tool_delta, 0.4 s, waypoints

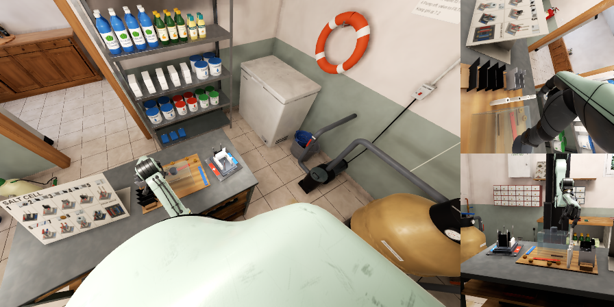R -400 733 408, 16 91 38, -93 0 37, 65, tips 20 -1 149, 20 113 149, 8 53 89, -13 48 80. Base. Camera 940, 0 82 58, 100 0 0

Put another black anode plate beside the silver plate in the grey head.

R563554479479500455501t500501500i500500500m500500500r500500500 B500500500
